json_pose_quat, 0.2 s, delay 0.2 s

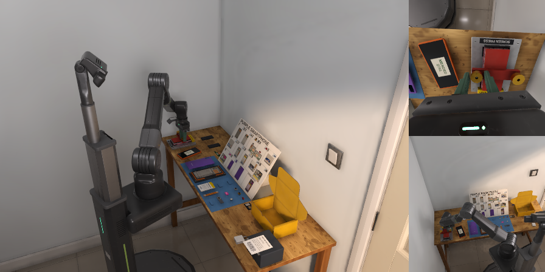R 550 362 62, 0 0 -100, 19 98 0, 34. Base. Camera -641 -1240 1195, 57 66 -49, 75 -66 -1
{"arm": {"position": [0.550, 0.362, 0.062], "rotation": [0.002, 0.094, 0.996, -0.001], "gripper": 0.034}, "base": [0.000, 0.000, 0.000]}

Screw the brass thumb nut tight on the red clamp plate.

{"arm": {"position": [0.550, 0.362, 0.061], "rotation": [0.001, -0.353, 0.936, 0.000]}}
